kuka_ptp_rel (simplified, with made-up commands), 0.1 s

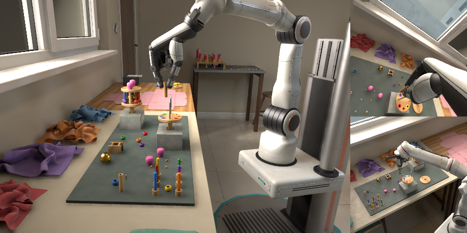R joints -19 -6 90 -56 88 31, 570 79 253, 1 1 -100, 82 -57 0, 0, tips 21 53 177, 23 80 178, 9 64 89, -15 60 79, -31 59 72. Torso joints 244. Base. Camera 745 937 410, -23 -93 -30, -97 23 1

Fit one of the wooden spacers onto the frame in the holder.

PTP_REL {A1 0.32, A2 -0.90, A3 1.65, A4 0.42, A5 -1.03, A6 0.50}
